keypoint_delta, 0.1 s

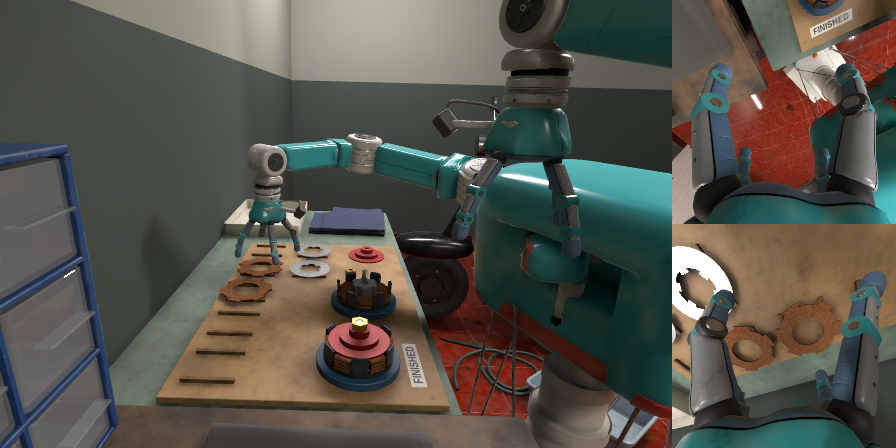R -153 349 874, -1 100 -1, -94 -1 -34, 126, tips 0 -70 123, 90 0 114, 0 70 124, -93 0 112. L 203 130 423, 0 100 0, -37 0 93, 126, tips 0 73 123, 73 0 123, 0 -73 123, -73 0 123. Base. Camera 1223, 1 31 95, 100 -2 0

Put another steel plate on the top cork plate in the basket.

R500500501495499499503500502t500501500i504500497m500499500r497500497 L499500500 B517505429
